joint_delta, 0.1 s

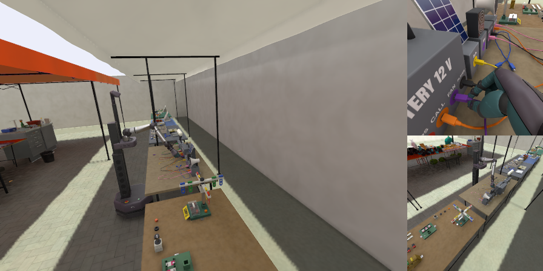R joints 2 82 -46 71 141 9 -33, 683 -367 50, 62 1 -79, 2 -100 0, 0, tips 15 41 125, 22 56 127, 6 44 66, -10 42 58, -22 41 53. Torso joints 752. Base. Camera 390 -2405 882, 28 92 -27, 95 -31 -5

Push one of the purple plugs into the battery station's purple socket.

R500501507482496496501500t501518493i498479491m500500498r499501498l500500499 B500500501
